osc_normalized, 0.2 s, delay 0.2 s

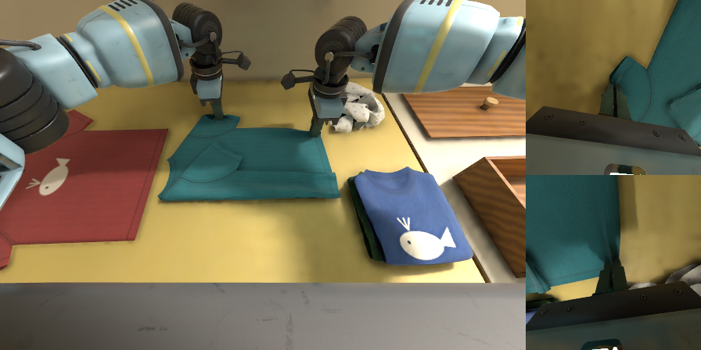R 598 -136 14, 0 0 -100, 100 5 0, 4. L 662 123 15, 1 -1 -100, -100 -6 0, 3. Base. Head 0 58. Camera 223 0 396, 53 0 -85, 0 -100 0

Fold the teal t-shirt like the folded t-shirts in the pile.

[-0.006, 0.004, 0.019, 0.002, -0.018, 0.000, 1.00, -0.004, 0.005, 0.044, 0.000, 0.000, 0.000, 0.90, 0.000, 0.000, 0.000, 0.000, 0.000]
